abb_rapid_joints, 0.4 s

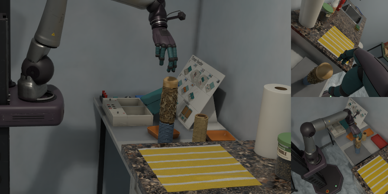R joints 22 17 31 90 -46 81 102, 516 -85 382, 0 1 -100, 11 -99 -1, 74, tips 15 3 124, 24 92 126, 6 91 125, -10 41 66, -21 39 60. Torso joints 686. Base. Camera -32 -1716 788, 27 92 -30, 96 -26 8
MoveAbsJ [22.0,17.0,31.4,89.9,-46.1,81.0,102.3], vmax, fine, tool0;
g_MoveTo 73.7;
Set_thumb [15.2,2.7,124.1];
Set_index [23.9,92.0,125.7];
Set_middle [6.1,90.9,125.3];
Set_ring [-9.7,40.6,66.2];
Set_little [-21.5,39.0,59.8];
Set_torso [685.9];
Set_base [0.0,0.0,0.0];

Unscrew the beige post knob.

MoveAbsJ [12.0,36.1,21.4,65.7,-35.7,109.6,140.0], vmax, fine, tool0;
g_MoveTo 59.8;
Set_thumb [14.8,10.1,124.2];
Set_index [23.8,87.4,125.7];
Set_middle [6.1,87.0,124.8];
Set_ring [-9.7,40.5,65.2];
Set_little [-21.4,39.0,58.9];
Set_base [-0.1,0.1,0.0];
